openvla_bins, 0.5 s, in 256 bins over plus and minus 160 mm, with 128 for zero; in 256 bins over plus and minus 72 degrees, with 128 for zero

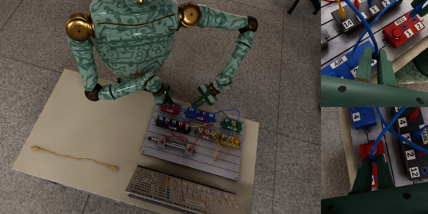R 54 -19 1297, 48 49 72, -26 87 -42, 10. L 184 -9 1307, -64 59 50, -49 -81 32, 10. Base. Camera 2083, 9 -42 -90

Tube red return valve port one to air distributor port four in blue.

128 131 136 127 129 127 1 126 139 128 128 127 128 0 128 128 128
